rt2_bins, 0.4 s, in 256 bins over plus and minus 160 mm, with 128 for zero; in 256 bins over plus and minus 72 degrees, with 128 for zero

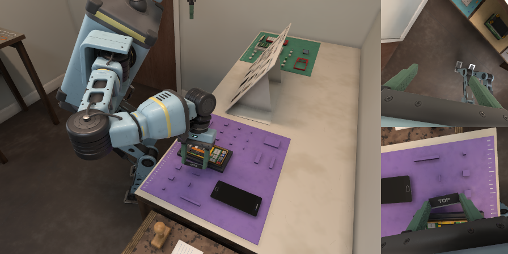R 348 -495 48, -8 -30 -95, -94 34 -3, 61. L 345 429 209, 0 0 -100, 0 -100 0, 110. Base. Camera 332 -1022 689, 0 74 -68, 100 0 0

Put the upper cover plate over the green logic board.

0 143 140 134 141 135 165 118 128 128 128 128 128 128 0 128 128 128
